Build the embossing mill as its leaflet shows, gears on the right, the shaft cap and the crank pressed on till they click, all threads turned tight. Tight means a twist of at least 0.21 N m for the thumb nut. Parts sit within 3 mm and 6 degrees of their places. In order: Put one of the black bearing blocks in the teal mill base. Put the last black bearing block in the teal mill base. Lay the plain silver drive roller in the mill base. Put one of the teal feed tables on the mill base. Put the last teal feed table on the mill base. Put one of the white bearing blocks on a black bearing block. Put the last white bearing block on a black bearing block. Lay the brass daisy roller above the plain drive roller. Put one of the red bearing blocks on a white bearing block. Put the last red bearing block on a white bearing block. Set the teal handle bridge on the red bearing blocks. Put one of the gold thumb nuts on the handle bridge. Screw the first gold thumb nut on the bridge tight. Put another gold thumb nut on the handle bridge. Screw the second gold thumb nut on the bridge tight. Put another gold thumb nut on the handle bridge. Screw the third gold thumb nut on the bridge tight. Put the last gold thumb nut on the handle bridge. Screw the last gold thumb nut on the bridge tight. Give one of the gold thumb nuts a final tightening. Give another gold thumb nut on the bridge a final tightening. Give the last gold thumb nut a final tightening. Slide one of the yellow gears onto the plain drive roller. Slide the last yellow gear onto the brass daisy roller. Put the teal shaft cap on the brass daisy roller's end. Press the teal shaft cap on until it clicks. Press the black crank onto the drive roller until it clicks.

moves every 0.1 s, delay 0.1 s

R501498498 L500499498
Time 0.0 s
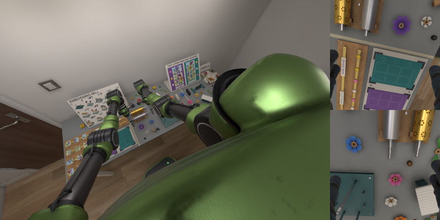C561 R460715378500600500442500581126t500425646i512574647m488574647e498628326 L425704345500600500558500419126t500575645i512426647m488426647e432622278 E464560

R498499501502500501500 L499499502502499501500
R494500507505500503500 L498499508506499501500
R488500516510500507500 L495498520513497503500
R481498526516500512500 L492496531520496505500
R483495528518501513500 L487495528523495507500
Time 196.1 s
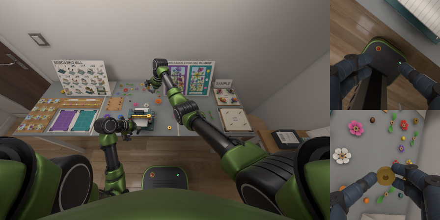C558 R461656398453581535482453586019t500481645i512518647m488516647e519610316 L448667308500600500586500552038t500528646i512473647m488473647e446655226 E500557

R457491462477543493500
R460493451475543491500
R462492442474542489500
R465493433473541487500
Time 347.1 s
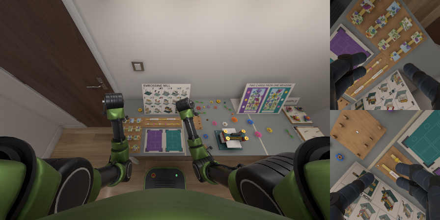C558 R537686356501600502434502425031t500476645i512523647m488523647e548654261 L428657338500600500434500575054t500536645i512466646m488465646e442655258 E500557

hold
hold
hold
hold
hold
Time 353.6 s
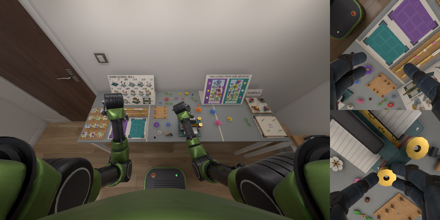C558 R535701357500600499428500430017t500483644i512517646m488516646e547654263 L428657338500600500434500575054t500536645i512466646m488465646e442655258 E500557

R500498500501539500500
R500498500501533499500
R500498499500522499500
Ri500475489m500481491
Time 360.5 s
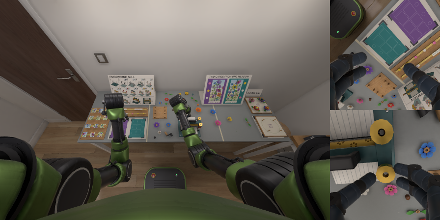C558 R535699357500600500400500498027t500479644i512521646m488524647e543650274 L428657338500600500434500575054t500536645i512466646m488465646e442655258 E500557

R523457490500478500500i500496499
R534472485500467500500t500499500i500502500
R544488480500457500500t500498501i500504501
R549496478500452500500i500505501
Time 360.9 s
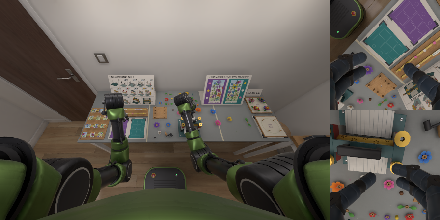C558 R546688352500600499408499460028t500477645i512521646m488524647e548653266 L428657338500600500434500575054t500536645i512466646m488465646e442655258 E500557

R552498477500449500500t500498501
R552501478501449499500i500502501
R549510479501452499500
R543520482501457499500t500499500
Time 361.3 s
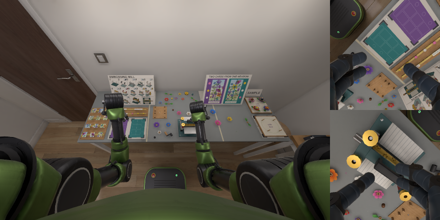C558 R563689346500600499444499417030t500476645i512523647m488524647e553656250 L428657338500600500434500575054t500536645i512466646m488465646e442655258 E500557

R532523486501468499500
R521519491501479500500
R510512495501489500500
R504505497
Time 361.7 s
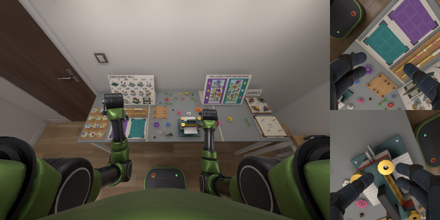C558 R569695343500600500465500406031t500475645i512523647m488524647e553657243 L428657339500600500434500575054t500536645i512466646m488465646e442655258 E500557

hold
hold
hold
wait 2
R500502499
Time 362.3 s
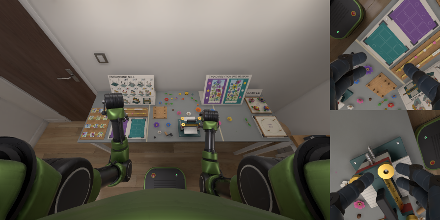C558 R570696343500600500466500406031t500475645i512523647m488524647e553657242 L428657338500600500434500575054t500536645i512466646m488465646e442655258 E500557

R500506499
R500511499
R499513499
R499511499
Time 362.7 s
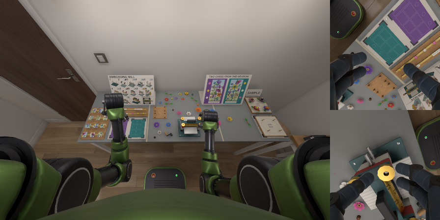C558 R570699343500600500466500406031t500475645i512523647m488524647e553657242 L428657338500600500434500575054t500536645i512466646m488465646e442655258 E500557

R499507499t500504500i500495500m500496500
R500504499t500505500m500495500
Ri500495500m500495500
R500500499t500505500i500495500m500495500
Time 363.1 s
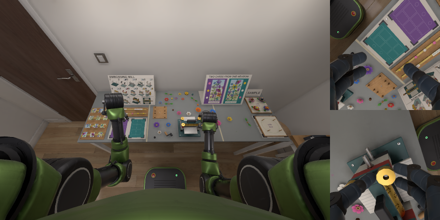C558 R570701343500600500466500406023t500479645i512519647m488520647e553657241 L428657338500600500434500575054t500536645i512466646m488465646e442655258 E500557

Rt500502500i500495500m500495500
Rt500505499i500496499m500496499
Rt500517493i500487495m500487495
Rt500527485i500479490m500479490
Rt500527486
Ri500480491m500479491
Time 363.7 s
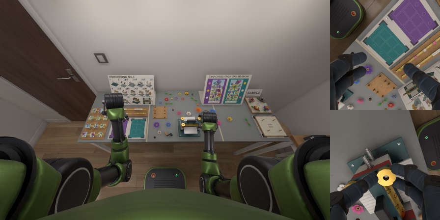C558 R570701343500600500466500406017t500483644i512516646m488517646e553657241 L428657338500600500434500575054t500536645i512466646m488465646e442655258 E500557

R500498499500502500500t500526487i500478491m500478491
R500498499500511500500t500527486i500477490m500477490
R499499499500523500500
R499499499500538500500
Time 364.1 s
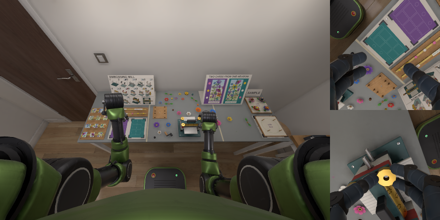C558 R570701343500600499452499412016t500483644i512515646m488516646e553657242 L428657338500600500434500575054t500536645i512466646m488465646e442655258 E500557

R499499500500548499500
R499498501501549499500i500479491
R498498502501543499500t500526487i500481492m500478491
R498498502501529499500
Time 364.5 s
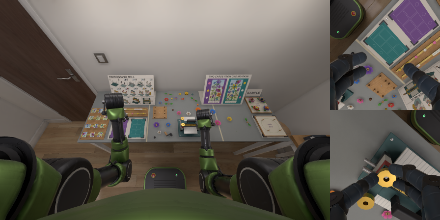C558 R570701343500600499418500442015t500483644i512513646m488517646e553656248 L428657339500600500434500575054t500536645i512466646m488465646e442655259 E500557

hold
R498498503501507500500t500525488i500483492
R497498503
hold
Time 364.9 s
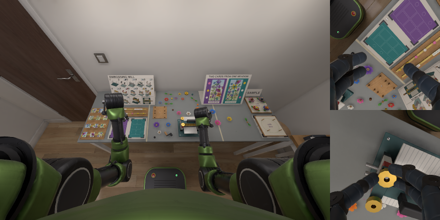C557 R570701343500600499412500453015t500483644i512513646m488518647e553656250 L428657339500600500434500575054t500536645i512466646m488465646e442655259 E500557

Rt500524489i500485493m500477490
R497499503501506500500
R497499504501513500500
R497499504501521500500
R497498505501525500500i500486494
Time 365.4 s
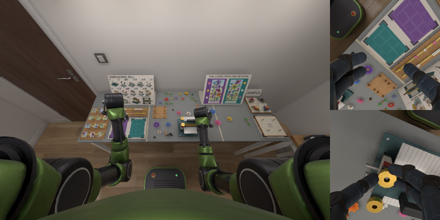C557 R570701343500600499408500460015t500483644i512512645m488518647e553656251 L428657339500600500434500575054t500536645i512466646m488465646e442655259 E500557

R497498506501522500500i500486493m500479491
hold
R498498507501507500500t500521490i500489495m500479492
hold
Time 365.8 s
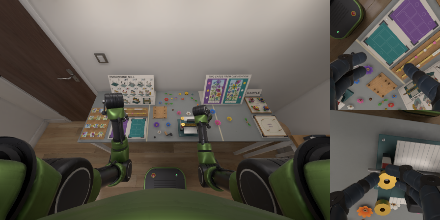C557 R570701343500600499402500481013t500484644i512509644m488519647e553656255 L428656339500600500434500575054t500536645i512466646m488465646e442655260 E500557

Rm500479492
Ri500490495
Rt500515494i500493497m500484495
R498497506t500505498i500497499m500494499
R498497504t500499500i500501500m500501500
Rt500498500i500502500m500502500
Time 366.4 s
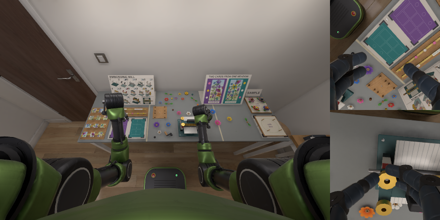C557 R570701342500600499402500482015t500483644i512509645m488520647e553656254 L428656339500600500434500575054t500536645i512466646m488465646e442655259 E500557

R498498504501499500500t500497500i500503500m500503500
R498498504501490500500t500496500i500505500m500504500
R498498504501478500500t500494501i500513501
R498498504501463501500t500496501i500516501m500501499
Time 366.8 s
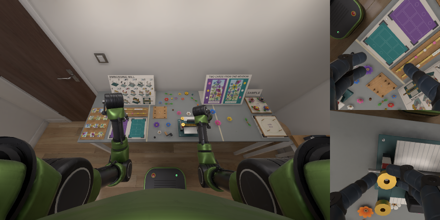C557 R570701342500600500405500468025t500478645i512515645m488525647e553656252 L428657339500600500434500575054t500536645i512466646m488465646e442655259 E500557

R498498503500452501500t500497501i500517502
R499499501500445500500
R500499499501444500500i500501501
R501499499502450500500i500497500
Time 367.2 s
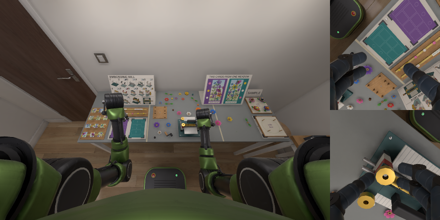C558 R570701343500600498434499425033t500476645i512528647m488524646e553656244 L428657338500600500434500575054t500536645i512466646m488465646e442655258 E500557

R501499499502460500500t500504500m500497500
R500499499501474500500i500489500m500490500
Rt500504500i500489500
Rt500504500i500495500m500496500
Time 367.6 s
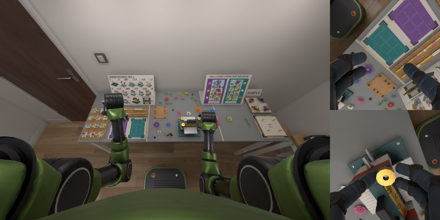C558 R570701343500600499466500406021t500479645i512518647m488517647e553657242 L428657339500600500434500575054t500536645i512466646m488465646e442655258 E500557

Rt500499500i500498500
Rt500512496i500491497m500491497
Rt500523489i500481492m500482492
Rt500530484i500475489m500476489
Rt500528485i500477489
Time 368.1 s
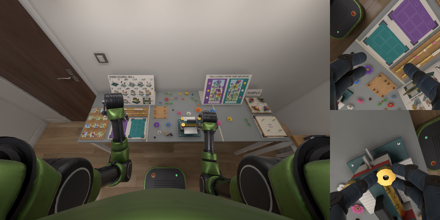C558 R569701343500600500466500406017t500482644i512517646m488516646e553657241 L428657338500600500434500575054t500536645i512466646m488465646e442655258 E500557

Ri500476489
R501499499501502500500t500528486m500477490
R500499499501511500500i500475489
R500499499500523500500
R499499500500539500500
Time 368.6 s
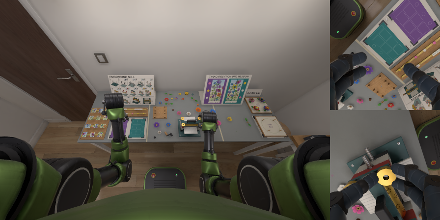C558 R570701343500600500461500408017t500482644i512517646m488516646e553657242 L428657338500600500434500575054t500536645i512466646m488465646e442655258 E500557

R499499501500550500500
R498499502501550499500i500478490m500475489
R498498503501543499500t500527486i500481491
R498498503501529499500t500525487i500482492m500476489
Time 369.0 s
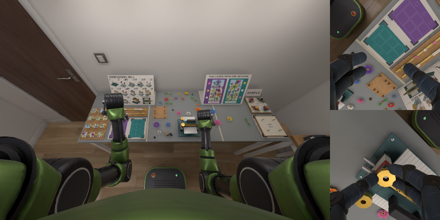C557 R569701343500600499421499438015t500483644i512513646m488517646e553656248 L428657339500600500434500575054t500536645i512466646m488465646e442655259 E500557

hold
R497498504t500524488i500484492m500476489
Ri500484493
Ri500485493
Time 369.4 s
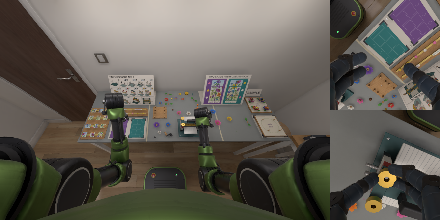C557 R570701343500600499412500453015t500483644i512513645m488518646e553656250 L428657339500600500434500575054t500536645i512466646m488465646e442655259 E500557

hold
R496498505501506500500
R497498505501514500500
R497498505501521500500
R497498506501525500500i500483492m500477490
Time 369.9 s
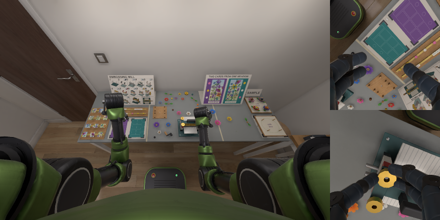C557 R570701343500600499407500463014t500483644i512511645m488518647e553656252 L428656339500600500434500575054t500536645i512466646m488465646e442655259 E500557

R497498507501522500500
R497498508501515500500
hold
hold
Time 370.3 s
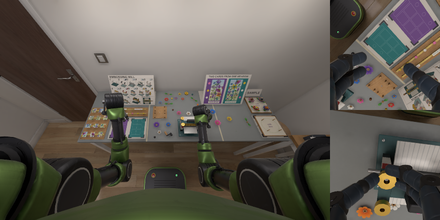C557 R570701343500600498402500481012t500484643i512508644m488519647e553656255 L428656339500600500434500575054t500536645i512466646m488465646e442655260 E500557

R497497509502501500500
hold
hold
Rt500517492i500491495m500482493
Rt500506498i500497499m500494499
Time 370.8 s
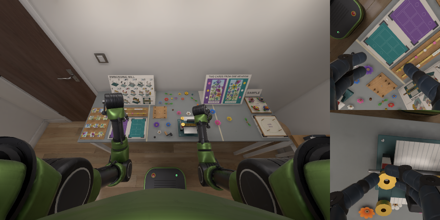C557 R570701343500600499402500482015t500482644i512509645m488520647e553656255 L428656339500600500434500575054t500536645i512466646m488465646e442655260 E500557

Rt500499500i500501500m500501500
Rt500498500i500502500m500502500
Rt500497500i500503500m500503500
Rt500497500i500504500m500503500
Rt500497500i500505500m500503500
Rt500499500i500505500m500502500
R497497509t500501500i500506500
